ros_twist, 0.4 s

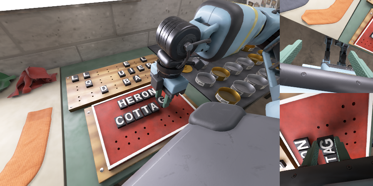R 363 -262 863, 0 0 -100, -98 19 0, 37. L 378 210 1134, 0 0 -100, 0 -100 0, 110. Base. Head -38 48. Camera 216 -48 1172, 53 -41 -74, -61 -79 0

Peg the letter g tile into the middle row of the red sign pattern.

right_twist: {linear: {x: 0.001, y: -0.003, z: -0.036}, angular: {x: 0.00, y: 0.00, z: 0.00}}
right_gripper: {position: 0.027}
left_twist: {linear: {x: 0.000, y: 0.000, z: 0.000}, angular: {x: 0.00, y: 0.00, z: 0.00}}
left_gripper: {position: 0.110}
cmd_vel: {linear: {x: 0.000, y: 0.000}, angular: {z: 0.000}}
head: {pan: 0.00, tilt: 0.00}
